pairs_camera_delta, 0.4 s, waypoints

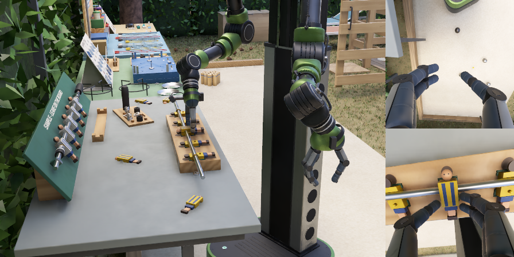R -3 -7 1813, 2 94 35, -11 -34 93, 35, tips 0 -26 145, 12 26 146, -12 26 147. L 356 134 1278, 3 94 35, 99 -8 12, 41, tips 0 30 146, 12 -29 147, -12 -29 146. Base. Camera 1514, -3 -94 -35

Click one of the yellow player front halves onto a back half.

R: position x=-4 y=-11 z=-11 rotation rx=+0.0 ry=-0.2 rz=-0.1 grip=+1 thumb thumb_x=+0 thumb_y=-1 thumb_z=+0 index index_x=+0 index_y=+0 index_z=+0 middle middle_x=+0 middle_y=+1 middle_z=+0 | L: position x=+0 y=+0 z=-1 grip=+1 thumb thumb_x=+0 thumb_y=-1 thumb_z=+0 index index_x=+0 index_y=+0 index_z=+0 middle middle_x=+0 middle_y=+1 middle_z=+0 | base forward=+0 left=+0 turn_left=+0.1
